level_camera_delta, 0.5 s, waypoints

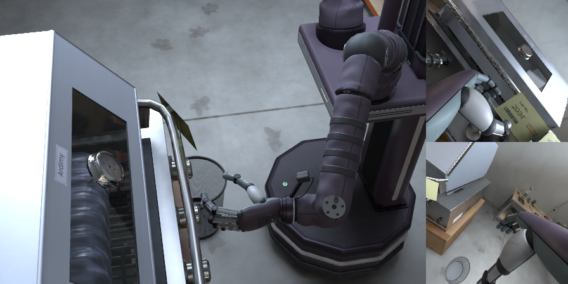R -33 825 1413, 0 100 0, -99 0 -16, 114, tips 15 -24 137, 21 109 141, 4 109 141, -13 110 136, -28 111 118. L -4 1002 812, -76 2 65, 65 -2 76, 60, tips 15 -5 140, 21 -79 140, 4 -80 140, -12 -81 136, -27 -83 121. Camera 2099, -1 73 69, 100 1 0

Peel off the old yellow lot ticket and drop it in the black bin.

R500500500500500500500 L451505527501500501499t500500500i500500500r500500500l500500500
